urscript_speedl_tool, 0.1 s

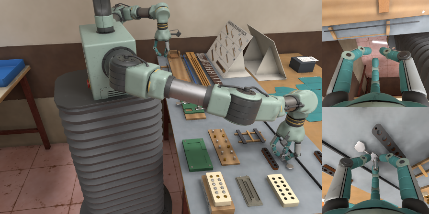R 463 679 697, 0 100 0, -35 1 94, 24, tips 0 -20 147, 17 10 147, -17 10 147. L 4 522 1376, 2 100 2, 50 0 -87, 23, tips 0 20 147, 17 -10 146, -17 -10 146. Base. Camera 709, -1 55 84, 100 2 0

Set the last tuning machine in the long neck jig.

speedl(in_tool([0.000, 0.000, 0.000, 0.00, 0.00, 0.00]), a=5) # right
rq_move(212) # right
set_thumb([0.000, 0.000, 0.000]) # right
set_index([0.000, 0.000, 0.000]) # right
set_middle([0.000, 0.000, 0.000]) # right
speedl(in_tool([0.000, 0.000, 0.000, 0.00, 0.00, 0.00]), a=5) # left
rq_move(213) # left
set_thumb([0.000, 0.000, 0.000]) # left
set_index([0.000, 0.000, 0.000]) # left
set_middle([0.000, 0.000, 0.000]) # left
set_base([0.000, 0.000, 0.00])
